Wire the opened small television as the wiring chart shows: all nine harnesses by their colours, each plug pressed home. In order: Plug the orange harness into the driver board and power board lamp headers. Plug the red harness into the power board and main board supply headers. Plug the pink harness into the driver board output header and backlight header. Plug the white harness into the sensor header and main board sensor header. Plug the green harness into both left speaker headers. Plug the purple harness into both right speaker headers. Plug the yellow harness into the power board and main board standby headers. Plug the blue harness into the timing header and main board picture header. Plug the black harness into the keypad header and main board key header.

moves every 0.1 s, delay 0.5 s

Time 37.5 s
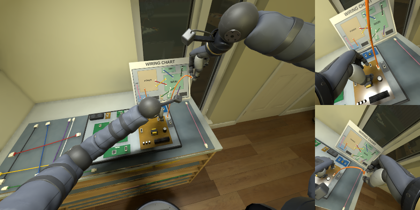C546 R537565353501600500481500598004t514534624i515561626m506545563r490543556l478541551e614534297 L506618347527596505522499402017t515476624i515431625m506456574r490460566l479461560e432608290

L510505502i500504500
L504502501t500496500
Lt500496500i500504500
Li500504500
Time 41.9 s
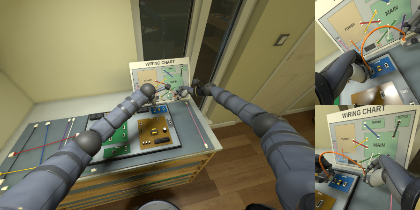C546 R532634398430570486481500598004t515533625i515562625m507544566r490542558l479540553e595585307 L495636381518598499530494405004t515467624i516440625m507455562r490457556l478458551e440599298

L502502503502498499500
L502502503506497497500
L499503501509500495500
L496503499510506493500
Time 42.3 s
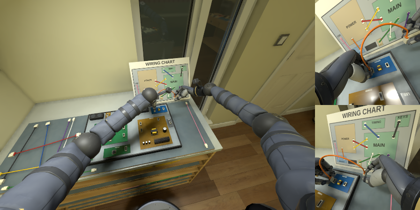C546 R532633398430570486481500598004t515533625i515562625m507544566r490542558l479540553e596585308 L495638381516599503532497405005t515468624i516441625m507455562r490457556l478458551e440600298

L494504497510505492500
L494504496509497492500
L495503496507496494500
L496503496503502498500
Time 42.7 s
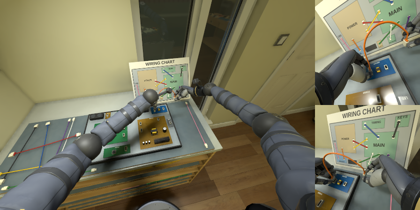C546 R532633398430570486481500598004t515533625i515562625m507544566r490542558l479540553e595585308 L496638382522597512533504406005t516468624i516441624m507455562r490457556l478458551e438602296

L499503499499503501500
L502503502494500503500
L503503503494499504500
hold
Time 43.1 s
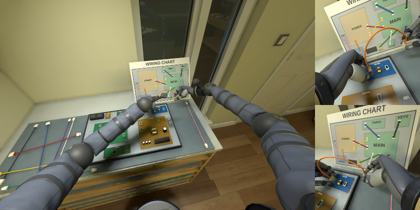C546 R532633398430570486481500598004t515533625i515562625m507544566r490542558l479540553e596585307 L495639380531592523533512406005t516468624i516441625m507455562r490457556l478458551e431608290

hold
hold
L499504500499499500500
L499503500498497500500t501481493i502517494m500500501
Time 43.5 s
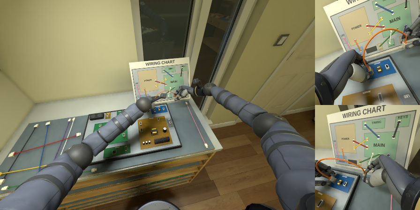C546 R532633398430570486481500598004t515533625i515562625m507544566r490542558l479540553e596585308 L495639381528594518532508406004t516467624i516441624m507455562r490457556l478458551e433607292

L500503500496497500500t502474489i504523490
L500504502492501499500t502474489i504524490
L499505502490506498500t503474489i505525489
L499506501495503499500
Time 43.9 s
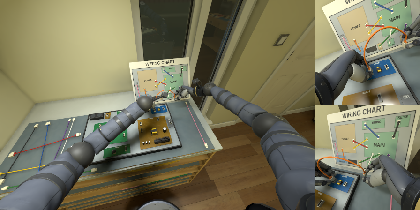C546 R532633398430570486481500598004t515533625i515562625m507544566r490542558l479540553e596585308 L495639381528595517532508406004t516467624i516441624m507455562r490457556l478458551e433606292

Rt499505499m500500501r500500501l500500501 L500507499501499501500
L500507498502498501500
L499507499
hold
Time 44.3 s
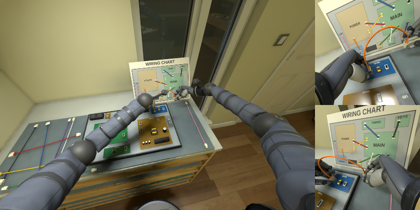C546 R532633398430570486481500598004t515533625i515562625m507544566r490542558l479540553e596585308 L495639381530595507530498405003t515466624i516440625m507455563r490457556l478458551e434604294

hold
L499501500t503479492i504520492m500500499
L500495500498500502500t502482494i503517494
L501492500496500506500t502484495i502515495
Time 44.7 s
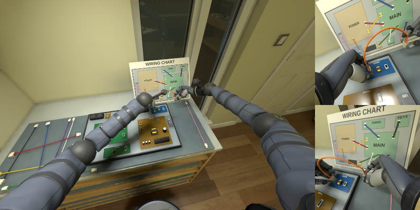C546 R532633398430570486481500598004t514533625i515562625m507544567r490542559l479540554e595585308 L495639381529595511532501405003t515466624i516441625m507455563r490457556l478458551e434605294

L502490499495500508500t502486495i501514495e508484512
L501493499495500508500t502487496i501513496
Rt502505498 L501496499496500506500t502488496i501512496
Lt502489497
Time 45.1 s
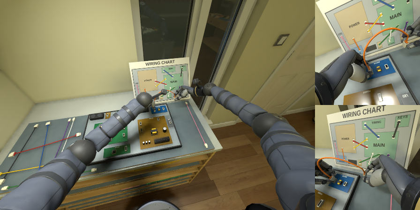C546 R532634398430570486481500598004t514533625i515562625m507544567r490542559l479540554e596585307 L495638381528596510532500405003t515466624i518440625m507455562r490457556l478458551e435604294

L500499500i502512496
Lt501490497i502511496
hold
hold
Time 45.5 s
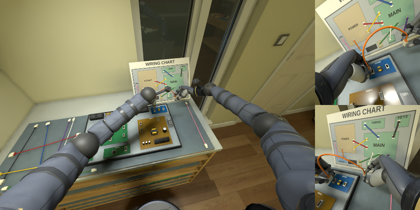C546 R532634398430570486481500598004t514534625i515562625m507544567r490542559l479540554e595585307 L495636381517598503532497405004t515466624i516439625m507455562r490457556l478458551e438599298

L500505501497506501500
L500510501494511501500
L500508501495508501500
L500504501
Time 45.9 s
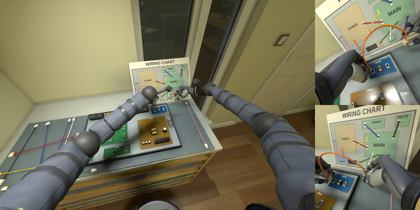C546 R532634398430570486481500598004t515534624i515562625m507544567r490542559l479540554e595585307 L495636380517599503532497405004t515467624i516440625m507455562r490457556l478458551e439599298

L502502502500500500500
L503501503501498499500t501488496
L502501503504497498500
L500501502507498496500
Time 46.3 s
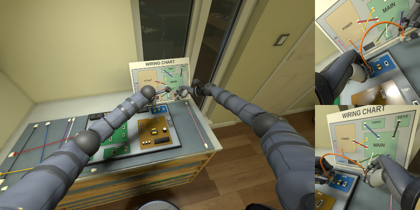C546 R532634398430570486481500598004t515534624i515562625m507544567r490542559l479540554e596585307 L495638381515599495522491403004t515467624i516440625m507455562r490457556l478458551e439598299

L498502499509503494500
Rt500504499 L496502497510507492500
L494502496510502492500
L494503495508495493500
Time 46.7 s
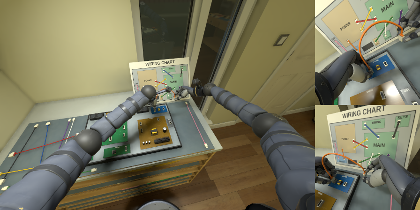C546 R532634398430570486481500598004t515534624i515562625m507544567r490542559l479540554e595585307 L496639382517599498524494403004t515467624i516440625m507455562r490457556l478458551e440598299

L496502495505498495500
L497502496502503499500
L500502500497502502500
L503502503493499504500
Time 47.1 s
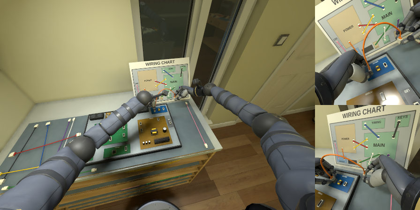C546 R532634398430570486481500598004t515533624i515562625m507544567r490542559l479540554e596585307 L495639381527596510520505402004t515467624i516440625m507455562r490457556l478458551e432604294

hold
hold
hold
hold
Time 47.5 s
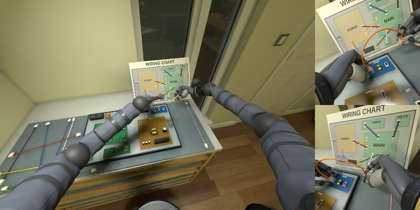C546 R532634398430570486481500598004t515533624i515562625m507544567r490542559l479540554e595585307 L494639380529595513521507402004t516466624i516439625m507455562r490457556l478458551e430606291

L500502500500498501500t501482494i503519493m500500501
L501503499502497501500t502475490i504525489
L501504499506501501500i504526489
L500505498509505502500t503475490
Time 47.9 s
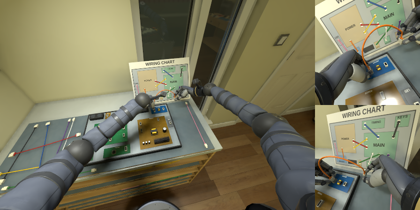C546 R532634398430570486481500598004t515533624i515562625m507544567r490542559l479540554e595585307 L495639381527596509521504402004t516466624i516439625m507455562r490457556l478458551e432605293

L500506499504503501500i502525489
L500507500498499499500
hold
L501506500498499500500
